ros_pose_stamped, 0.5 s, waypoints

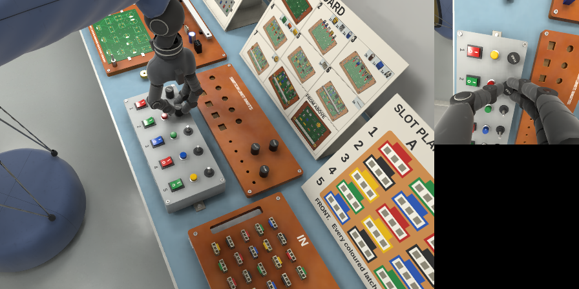R 617 -500 76, 0 0 -100, 100 -3 0, 7, tips 0 -16 176, 15 9 176, -15 17 178. Base. Camera 393 -1055 779, 30 47 -83, 85 -52 1
pose: {position: {x: 0.6174, y: -0.5002, z: 0.0761}, orientation: {x: 0.717, y: 0.697, z: 0.001, w: 0.000}}
gripper: {position: 0.0067}
thumb: {thumb_x: 0.0000, thumb_y: -0.0163, thumb_z: 0.1756}
index: {index_x: 0.0152, index_y: 0.0093, index_z: 0.1762}
middle: {middle_x: -0.0152, middle_y: 0.0166, middle_z: 0.1785}
base: {forward: 0.0000, left: 0.0000, turn_left: 0.000}

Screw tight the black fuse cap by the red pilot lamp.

pose: {position: {x: 0.6182, y: -0.4993, z: 0.0773}, orientation: {x: 0.815, y: 0.579, z: 0.001, w: -0.001}}
gripper: {position: 0.0113}
thumb: {thumb_x: 0.0000, thumb_y: -0.0191, thumb_z: 0.1757}
index: {index_x: 0.0152, index_y: 0.0138, index_z: 0.1766}
middle: {middle_x: -0.0152, middle_y: 0.0184, middle_z: 0.1780}
base: {forward: 0.0000, left: 0.0001, turn_left: 0.000}
